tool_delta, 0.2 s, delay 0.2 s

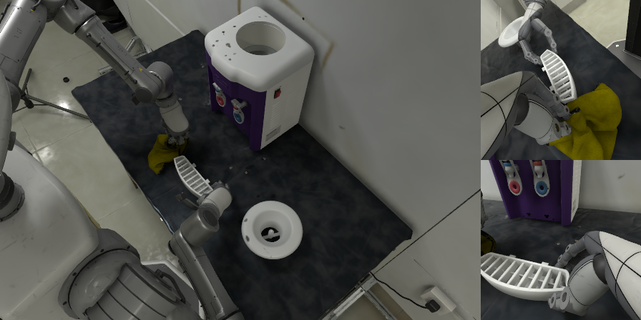R -92 1058 518, -36 82 44, 77 0 63, 39, tips 14 23 134, 25 77 136, 7 78 136, -12 71 131. L -216 1015 702, -18 97 13, -63 -22 75, 0, tips 16 -38 135, 27 -52 135, 8 -55 137, -11 -51 131. Base. Camera 1088, 1 85 52, 100 -1 0

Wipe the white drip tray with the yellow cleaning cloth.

R500500499500500500485t499518496i499490498m500494498 L527485504467504499500t504465483i493518492m497514492r500500501 B500500500
